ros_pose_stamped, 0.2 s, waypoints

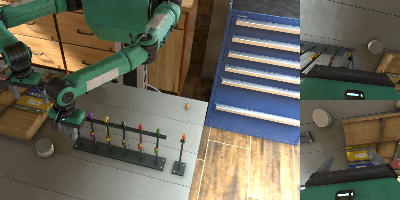R 668 -185 139, 0 0 -100, 0 -100 0, 110. L 793 34 124, 0 0 -100, -6 -100 0, 12. Camera 1404 437 957, -71 -14 -69, -22 98 2
right_pose: {position: {x: 0.6683, y: -0.1846, z: 0.1390}, orientation: {x: -1.000, y: 0.000, z: 0.001, w: 0.000}}
right_gripper: {position: 0.1100}
left_pose: {position: {x: 0.7934, y: 0.0343, z: 0.1241}, orientation: {x: -1.000, y: 0.030, z: 0.001, w: 0.002}}
left_gripper: {position: 0.0116}

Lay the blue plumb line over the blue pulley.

right_pose: {position: {x: 0.6682, y: -0.1849, z: 0.1390}, orientation: {x: -1.000, y: 0.000, z: 0.001, w: 0.000}}
left_pose: {position: {x: 0.7930, y: 0.0335, z: 0.1243}, orientation: {x: -1.000, y: 0.031, z: -0.003, w: 0.001}}
left_gripper: {position: 0.0000}
